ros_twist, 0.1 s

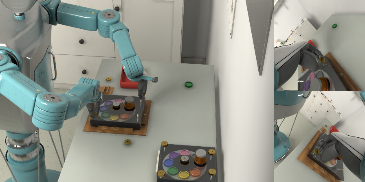R 349 -73 61, 0 0 -100, 1 100 0, 16, tips 16 31 124, 24 62 125, 6 63 125. L 523 56 80, 0 0 -100, -5 -100 0, 16, tips 16 -32 124, 23 -64 125, 6 -61 125. Base. Camera 690 -1465 1150, -10 82 -57, 99 12 -1

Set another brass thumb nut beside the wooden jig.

right_twist: {linear: {x: 0.005, y: -0.002, z: -0.001}, angular: {x: 0.00, y: 0.00, z: 1.61}}
right_gripper: {position: 0.001}
right_thumb: {thumb_x: 0.000, thumb_y: 0.000, thumb_z: 0.000}
right_index: {index_x: 0.000, index_y: -0.010, index_z: 0.000}
right_middle: {middle_x: 0.000, middle_y: 0.000, middle_z: 0.000}
left_twist: {linear: {x: 0.027, y: 0.099, z: 0.029}, angular: {x: 0.00, y: 0.01, z: -1.26}}
left_gripper: {position: 0.000}
left_thumb: {thumb_x: -0.002, thumb_y: -0.011, thumb_z: 0.000}
left_index: {index_x: 0.000, index_y: 0.000, index_z: 0.000}
left_middle: {middle_x: 0.000, middle_y: 0.000, middle_z: 0.000}
cmd_vel: {linear: {x: 0.000, y: 0.000}, angular: {z: 0.00}}
